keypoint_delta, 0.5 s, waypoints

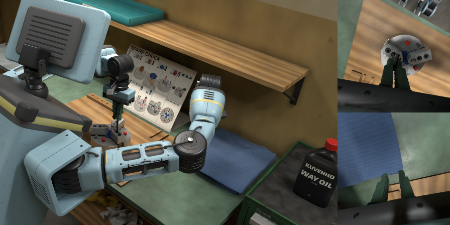R 203 731 1118, 0 100 -1, -65 0 -76, 22. L -116 712 1160, -1 100 -3, -89 1 46, 6. Base. Camera 893, 6 50 86, 99 -11 0

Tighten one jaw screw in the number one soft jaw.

R499501500502500499502500499 L502502500508500508482500497 B500500500
